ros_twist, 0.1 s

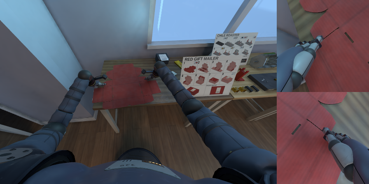R 655 -61 824, -30 -9 -95, 91 26 -31, 28, tips 56 104 74, 26 141 100, 5 153 102, -18 145 97, -40 123 85. L 539 344 825, -30 -8 -95, -92 -26 31, 27, tips 55 -104 75, 27 -140 101, 5 -153 102, -18 -145 97, -39 -121 88. Base. Head 5 52. Camera 125 7 1405, 61 5 -79, 9 -100 0

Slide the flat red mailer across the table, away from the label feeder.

right_twist: {linear: {x: 0.000, y: 0.000, z: 0.000}, angular: {x: 0.00, y: 0.00, z: 0.00}}
right_gripper: {position: 0.028}
right_thumb: {thumb_x: 0.000, thumb_y: 0.000, thumb_z: 0.000}
right_index: {index_x: 0.000, index_y: 0.000, index_z: 0.000}
right_middle: {middle_x: 0.000, middle_y: 0.000, middle_z: 0.000}
right_ring: {ring_x: 0.000, ring_y: 0.000, ring_z: 0.000}
right_little: {little_x: 0.000, little_y: 0.000, little_z: 0.000}
left_twist: {linear: {x: -0.002, y: 0.002, z: -0.005}, angular: {x: 0.00, y: 0.00, z: 0.00}}
left_gripper: {position: 0.027}
left_thumb: {thumb_x: 0.000, thumb_y: 0.000, thumb_z: 0.000}
left_index: {index_x: 0.000, index_y: 0.000, index_z: 0.000}
left_middle: {middle_x: 0.000, middle_y: 0.000, middle_z: 0.000}
left_ring: {ring_x: 0.000, ring_y: 0.000, ring_z: 0.000}
left_little: {little_x: 0.000, little_y: 0.000, little_z: 0.000}
cmd_vel: {linear: {x: 0.000, y: 0.000}, angular: {z: 0.00}}
head: {pan: 0.00, tilt: 0.00}
